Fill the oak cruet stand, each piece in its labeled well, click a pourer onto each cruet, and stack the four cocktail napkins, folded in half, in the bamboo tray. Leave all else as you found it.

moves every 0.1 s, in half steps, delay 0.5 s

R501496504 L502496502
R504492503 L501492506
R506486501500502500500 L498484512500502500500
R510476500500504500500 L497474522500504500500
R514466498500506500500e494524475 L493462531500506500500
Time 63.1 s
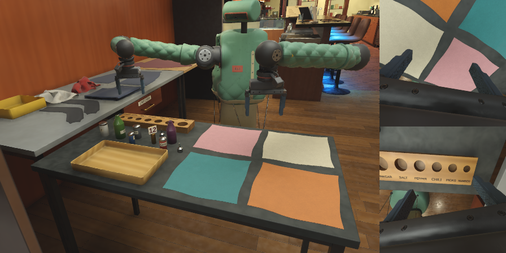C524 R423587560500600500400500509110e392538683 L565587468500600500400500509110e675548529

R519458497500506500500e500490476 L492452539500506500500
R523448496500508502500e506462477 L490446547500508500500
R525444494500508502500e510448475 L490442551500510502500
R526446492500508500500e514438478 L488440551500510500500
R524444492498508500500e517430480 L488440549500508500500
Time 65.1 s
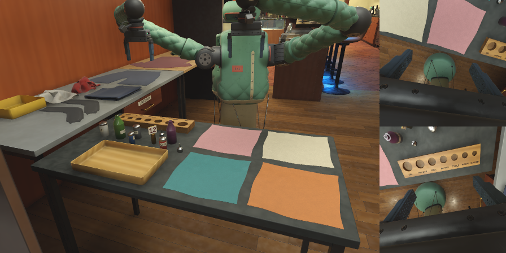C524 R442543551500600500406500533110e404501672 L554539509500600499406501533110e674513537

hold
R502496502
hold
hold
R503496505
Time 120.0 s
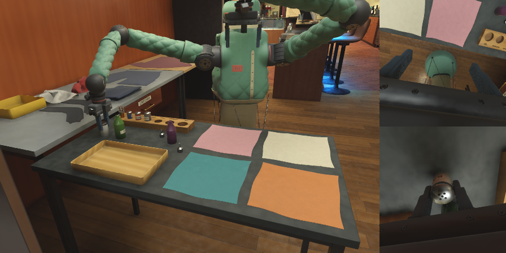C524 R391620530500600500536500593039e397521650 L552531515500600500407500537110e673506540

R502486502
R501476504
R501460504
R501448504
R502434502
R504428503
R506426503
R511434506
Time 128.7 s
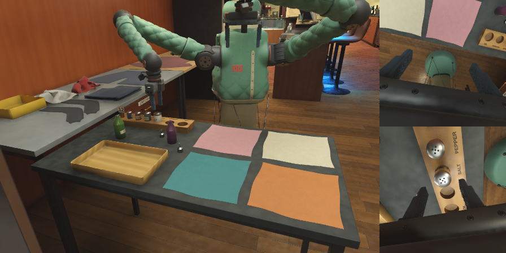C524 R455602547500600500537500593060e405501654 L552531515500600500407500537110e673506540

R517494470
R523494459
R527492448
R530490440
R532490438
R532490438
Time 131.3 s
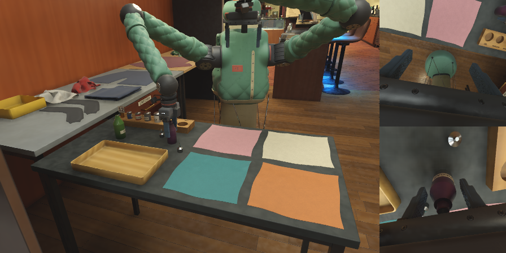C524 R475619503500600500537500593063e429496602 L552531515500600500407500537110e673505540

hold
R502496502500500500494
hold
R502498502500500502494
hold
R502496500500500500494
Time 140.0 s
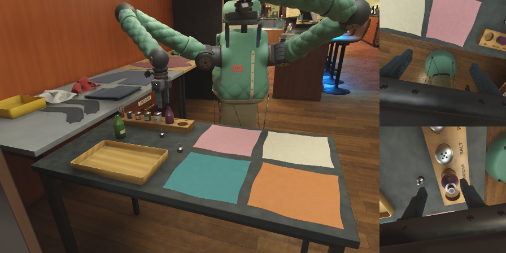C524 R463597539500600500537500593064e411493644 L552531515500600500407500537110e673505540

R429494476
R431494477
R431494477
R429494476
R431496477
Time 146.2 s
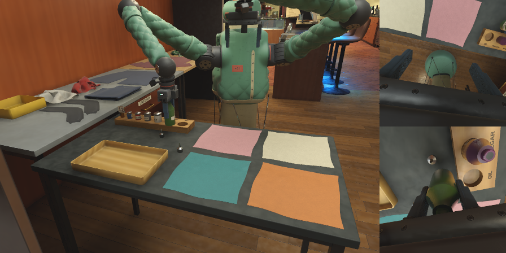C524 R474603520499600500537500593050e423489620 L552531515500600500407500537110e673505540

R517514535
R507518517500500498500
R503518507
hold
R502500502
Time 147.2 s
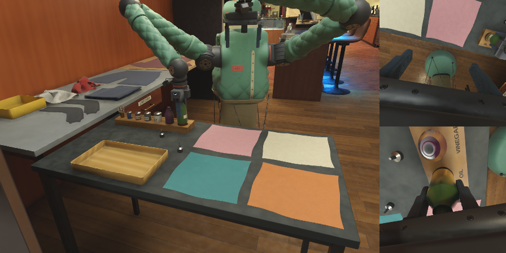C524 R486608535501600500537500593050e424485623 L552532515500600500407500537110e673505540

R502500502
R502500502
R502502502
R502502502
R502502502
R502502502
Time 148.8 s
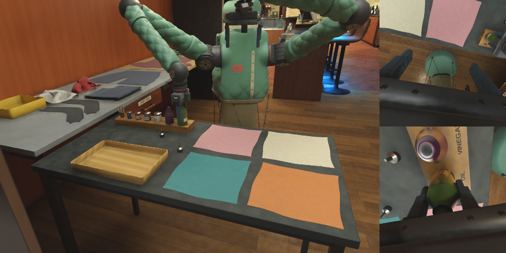C524 R486613535501600500537500593050e424486620 L552531515500600500407500537110e673505540

R504504503
R504502501
R502500500
hold
hold
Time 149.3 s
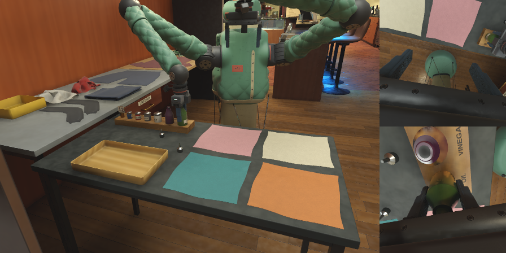C524 R486615535501600500537500593050e424487619 L552531515500600500407500537110e673505540

R502496502
hold
hold
hold
hold
hold
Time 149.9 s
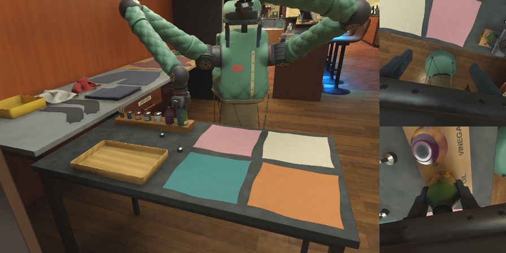C524 R486616535501600500537500593050e425487618 L552531515500600500407500537110e673505540

R502496502500500500520
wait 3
R502492500
R502484500
R502472502
R502458502
R502446502
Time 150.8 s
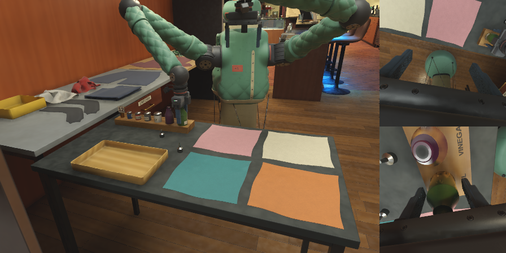C524 R486616535501600500537500593070e425487619 L552531515500600500407500537110e673505540

R502438502
R502438502
R502442502
R502454502
R502464500
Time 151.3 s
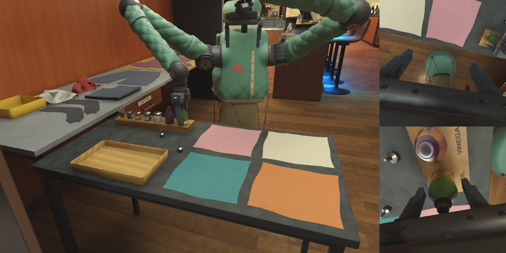C524 R486611535501600500537500593070e424486621 L552531515500600500407500537110e673505540

R502478500
R502488502
hold
hold
hold
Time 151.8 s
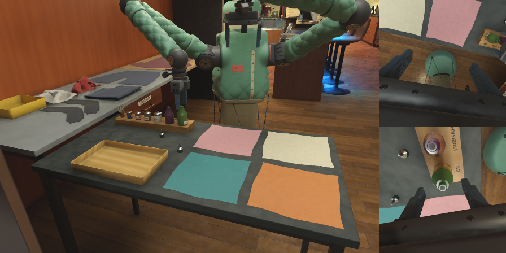C524 R486597535501600500537500593070e424482629 L552531515500600500407500537110e673505540

R493496495500500502497
R484496485
R476498476
R467498466500500500494
R458498459
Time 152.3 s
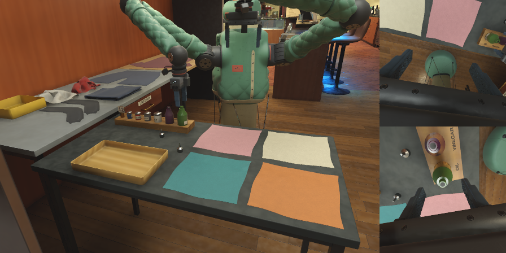C524 R486594535501600500537500593070e424482630 L552531515500600500407500537110e673505540

R450500456498500500494
R445508461
R440518468500500502494
R443528477
R452536482500500502494
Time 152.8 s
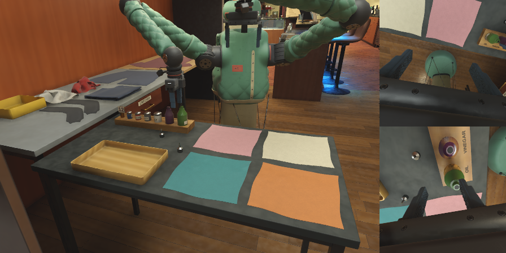C524 R480594529500600500537500593061e423483628 L552531515500600500407500537110e673505540

R469552489
R486562496500500500494
R498570500
R502570502
R502564502
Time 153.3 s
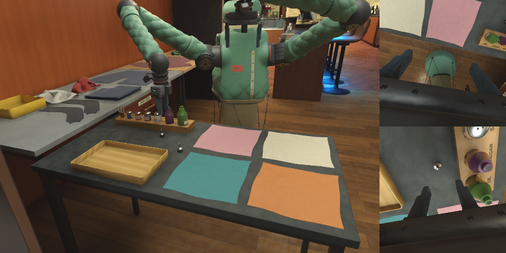C524 R465600520500600500537500593043e420489626 L552531515500600500407500537110e673505540

R502552502
R502538502
R502526502
R502516502
R502512502
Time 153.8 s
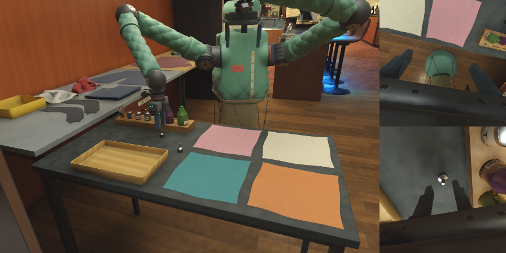C524 R462616518500600501537500593037e419496619 L552531515500600500407500537110e673505540

R502510502
R502506500
hold
hold
hold
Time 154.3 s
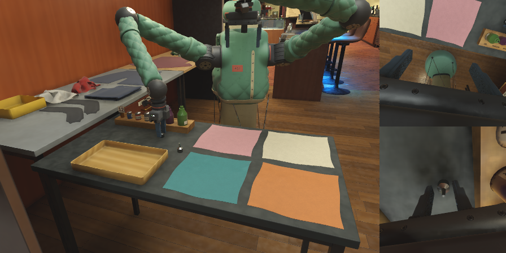C524 R462626518500600500537500593037e419499614 L552531515500600500407500537110e673505540

R500496502498500500463
hold
R502496502
hold
hold
R502496502
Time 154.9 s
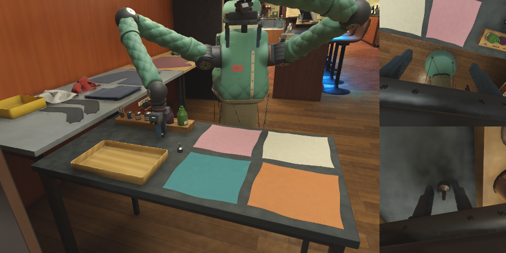C524 R462628518500600500537500593037e419500613 L552531515500600500407500537110e673505540

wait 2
R502486502
R502476502
R502462502
R502452502
R502442502
R502434500
R502430502502500502500
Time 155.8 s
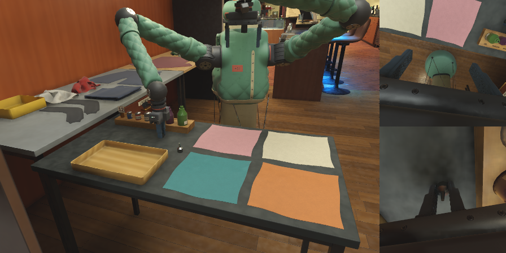C524 R461628518500600499537500593022e419499614 L552531515500600500407500537110e673505540

R502428502
R504428501
R504430503
R505438509
R507448517
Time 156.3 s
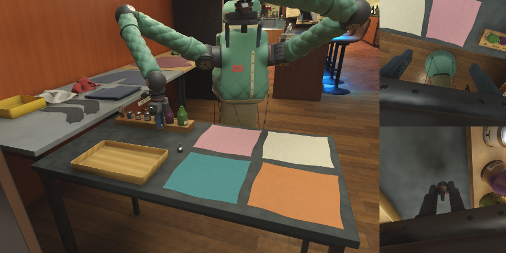C524 R462616518500600499537501593022e418495620 L552531515500600500407500537110e673505540

R513462532
R517474545
R519486556e486506526
R522494562
R524498567
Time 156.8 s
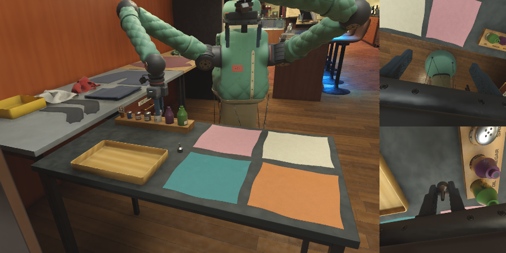C524 R462598519499600500537500593022e419489627 L552531515500600500407500537110e673505540

R524498563
R519506548
R513516532
R507520517
R503518507
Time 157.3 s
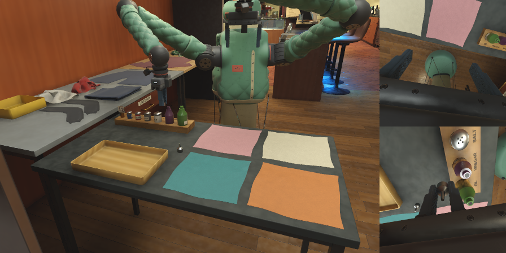C524 R466593531499600500537501593022e416488637 L552531515500600500407500537110e673505540

R500508502
hold
R502496502
hold
hold
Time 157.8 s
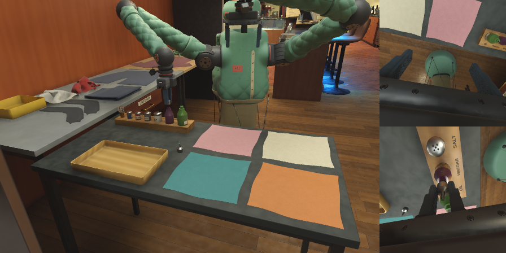C524 R470596541499600500537500593022e414489643 L552531515500600500407500537110e673505540

R502498502
R502500502
R502502502
R502502502
R502502502
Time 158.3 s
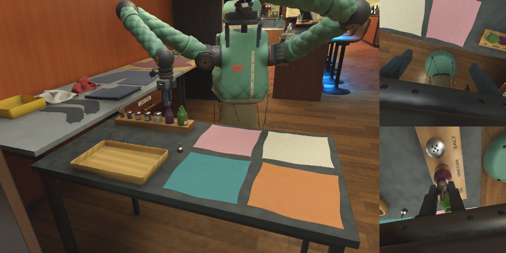C524 R470598541499600500537500593022e414489642 L552531515500600500407500537110e673505540

R502502502
R502502502
R502502502
R502502502
R502502500
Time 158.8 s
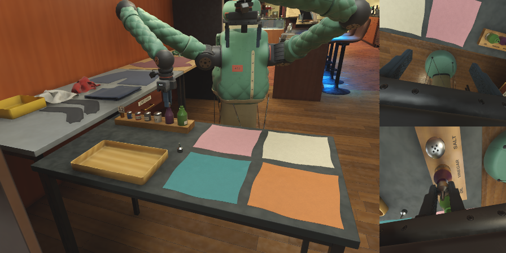C524 R470599541499600500537500593022e414490642 L552531515500600500407500537110e673505540

R502502500
R502502502
R502502502
R502502502
R502502502
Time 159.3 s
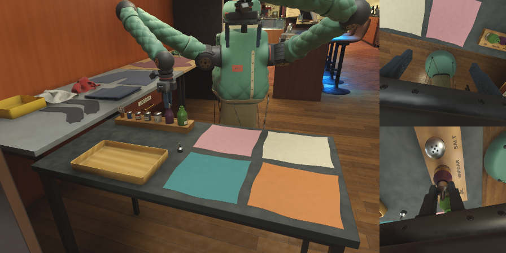C524 R470600541499600500537500593022e414490641 L552531515500600500407500537110e673505540

R502502502
R502504502
R502506502
R502496502
hold
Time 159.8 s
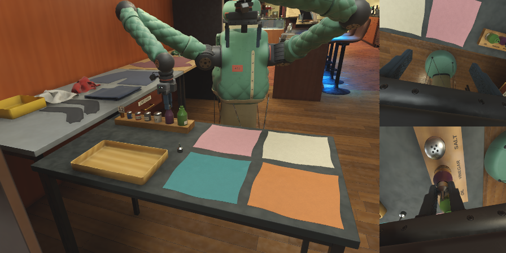C524 R470602541499600500537500593022e414490640 L552531515500600500407500537110e673505540

hold
hold
hold
hold
R502498502
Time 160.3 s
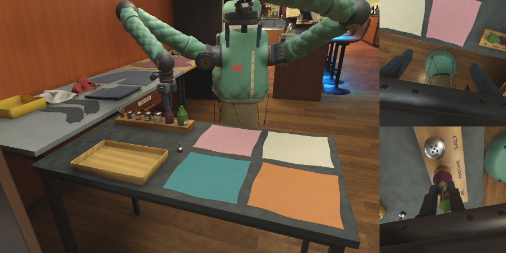C524 R470602541499600500537500593022e414490640 L552531515500600500407500537110e673505540

R502500502
hold
R502502502
R502504502
R502506502
R502508502
R502510502
R502512502
R502514502
hold
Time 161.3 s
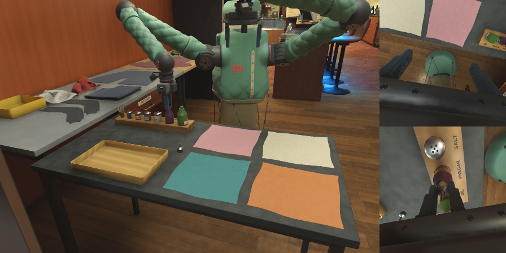C524 R470602541499600500537500593022e414490640 L552531515500600500407500537110e673505540

R502514502
R502516502
R502516502
R502516502
hold
hold
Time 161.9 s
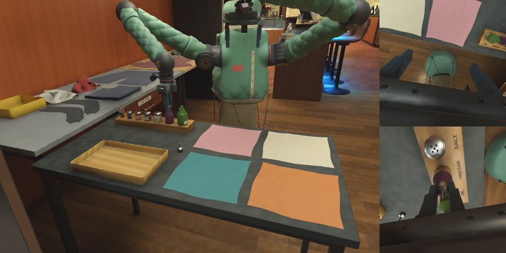C524 R470602541499600500537500593022e414491640 L552531515500600500407500537110e673505540

R500512502
R500506502
R502502502
R502498502500500500500
R502494502
R502492502
hold
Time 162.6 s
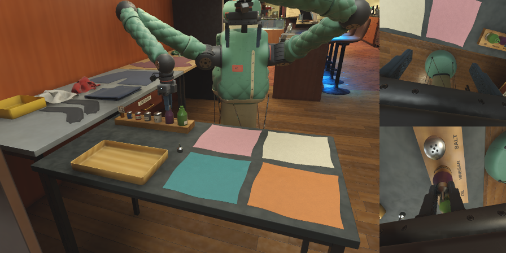C524 R470603541499600500537500593022e414491639 L552531515500600500407500537110e672506540

hold
hold
R502494502
hold
hold
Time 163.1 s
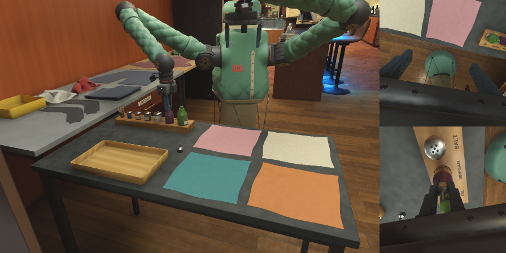C524 R470603541500600500537500593022e414491640 L552532515500600500407500537110e673505540

hold
R502498502
R502502502
hold
R502498502500500500521
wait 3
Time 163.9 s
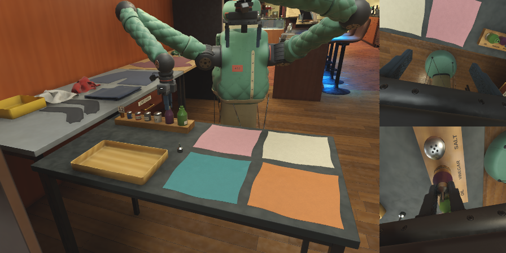C524 R470602541500600500537500593022e414491640 L552531515500600500407500537110e673505540

R502494502
R502486502
R502478502
R502466502
R502458502
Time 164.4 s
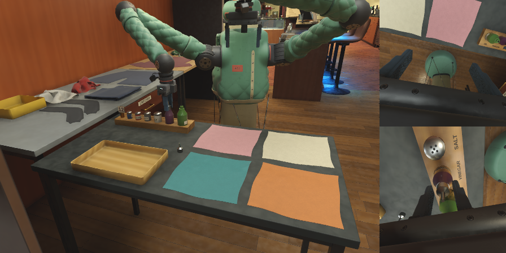C524 R470603541500600500537500593036e414491640 L552531515500600500407500537110e673505540

R502458502
R502458500
R502464500
R502472502
R502482502
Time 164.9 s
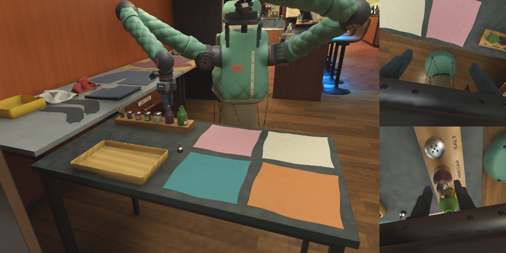C524 R470599541500600500537500593043e414490642 L552531515500600500407500537110e673505540

hold
hold
hold
R505498493
R509498481
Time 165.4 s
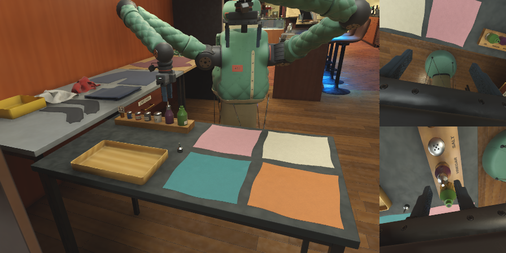C524 R470590541500600500537500593043e414488645 L552531515500600500407500537110e673505540

R514498464
R516498452
R520498440
R521500432
R524502429
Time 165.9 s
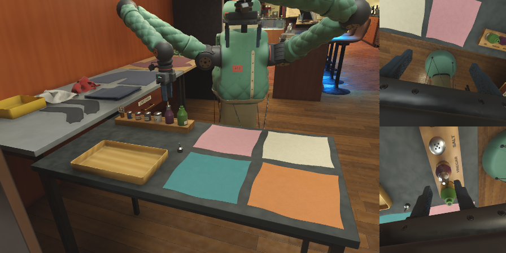C524 R470590540500600500537500593043e415488645 L552531515500600500407500537110e673505540

R524504429
R521510430e527518417
R521518432e511542419
R519526432e513546417
R517528434e523536421
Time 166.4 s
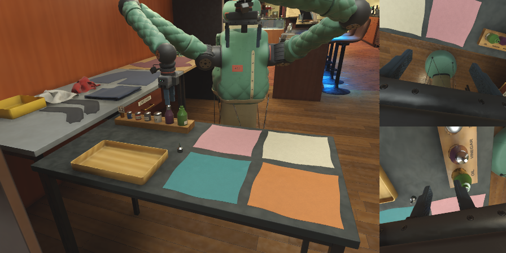C524 R475590525500600501537499593043e421484630 L552531515500600500407500537110e673505540

R519528434e517548422
R519528434498500500497e516554424
R516530436e526544425
R516528436e536534425
R518532440e538532429
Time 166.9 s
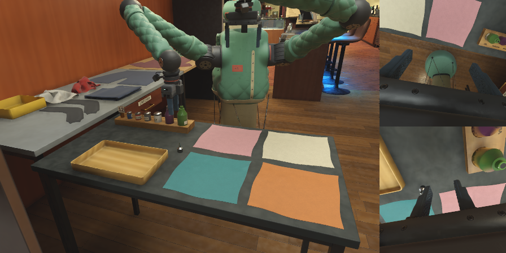C524 R479596506500600501537499593043e427489612 L552531515500600500407500537110e673505540

R514538450e535536435
R509544469e525536447
R504544488e514534462
R502536498e509528471
R502524502e508524477
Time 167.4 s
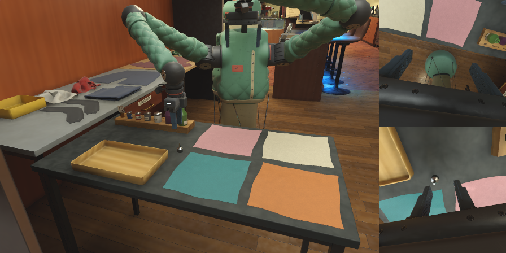C524 R483604488500600501537499593043e432498595 L552531515500600500407500537110e673505540

R502510502
hold
hold
hold
R502500502
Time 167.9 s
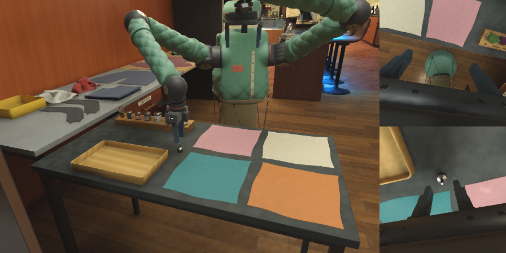C524 R484616482500600500537500593040e437504586 L552531515500600500407500537110e673505540

R502506502
R502514500
R502520500500500500497
R500526500
R500528500
R502526500
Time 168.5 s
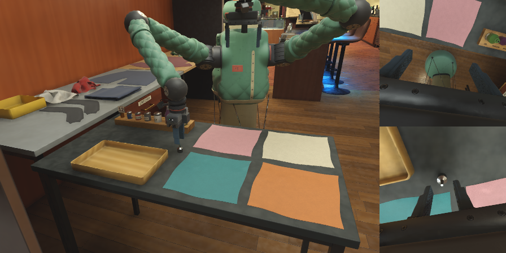C524 R484617482500600500537500593040e437504585 L552531515500600500407500537110e673505540

R502522502
R502516502
R500508502
R502502502
R502498502
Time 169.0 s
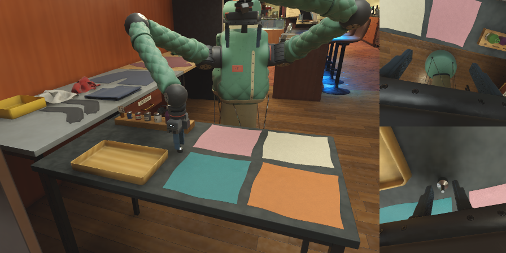C524 R484624481500600500537500593037e437507583 L552531515500600500407500537110e673505540

hold
hold
R502496500500500500464
hold
R502496502
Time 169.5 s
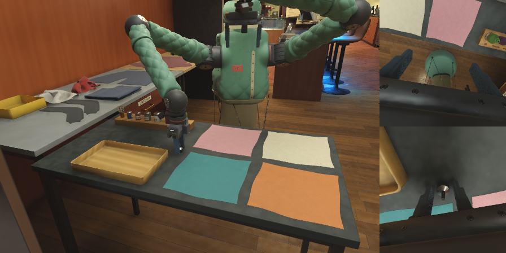C524 R484628481500600500537500593037e438509582 L552531515500600500407500537110e673505540

hold
hold
hold
hold
hold
R502486502
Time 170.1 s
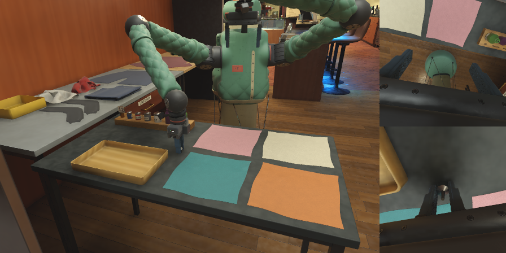C524 R484628481500600500537500593022e438509581 L552531515500600500407500537110e673505540

R502474502
R502458502
R502448502
R502434502e499492504
R502426500e501488506
R502424502e503484507
R502422502e505484507
R502424502e507484505
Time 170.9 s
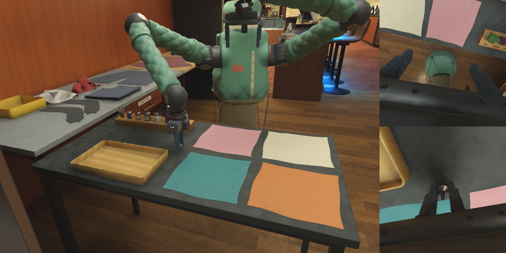C524 R484623481500600500537500593022e437507583 L552531515500600500407500537110e673505540

R503426505e507486505
R504436515e503486509
R502450529e496488515
R503468547e486492522
R502482561e479494529
